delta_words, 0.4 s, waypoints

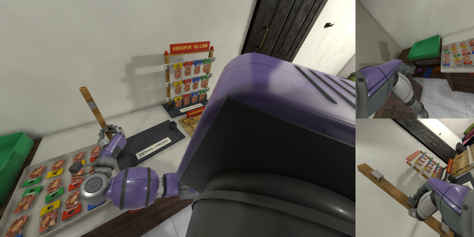R -293 350 344, -68 0 73, 73 -10 68, 15, tips 16 31 124, 21 62 125, 5 61 125, -12 58 121. L -373 135 -294, 0 100 0, 91 0 -41, 96, tips 15 12 123, 21 -106 124, 4 -106 125, -13 -107 122. Base. Head -66 40. Camera 1275, 0 64 77, 100 0 0

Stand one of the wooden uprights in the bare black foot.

R right 2 down 3 near 1 tipaway 0 open 5t499497500i498503500m500503500r501503500 L away 1 B500500500 E501500
